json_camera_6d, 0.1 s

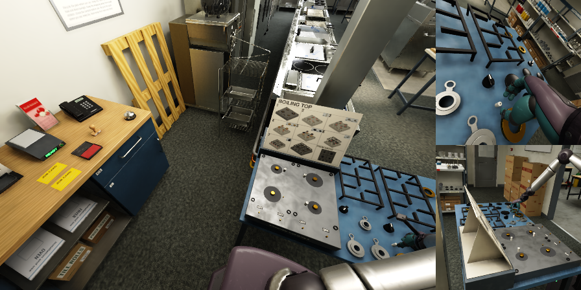R 802 426 725, 0 67 75, 94 -25 22, 25, tips 15 27 124, 24 67 125, 6 67 125, -10 40 66, -21 39 59. Base. Camera 886, 0 -66 -75
{"arm": {"position": [0.802, 0.426, 0.725], "rotation": [-0.333, -0.705, 0.626, 0.943, -0.246, 0.224], "gripper": 0.025, "thumb": [0.015, 0.027, 0.124], "index": [0.024, 0.067, 0.125], "middle": [0.006, 0.067, 0.125], "ring": [-0.010, 0.040, 0.066], "little": [-0.021, 0.039, 0.059]}, "base": [0.000, 0.000, 0.000]}

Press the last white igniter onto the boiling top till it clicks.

{"arm": {"position": [0.802, 0.428, 0.727], "rotation": [-0.332, -0.704, 0.628, 0.943, -0.248, 0.220], "gripper": 0.025, "thumb": [0.015, 0.027, 0.124], "index": [0.024, 0.067, 0.125], "middle": [0.006, 0.067, 0.125], "ring": [-0.010, 0.040, 0.066], "little": [-0.021, 0.039, 0.059]}, "base": [0.000, 0.000, 0.000]}
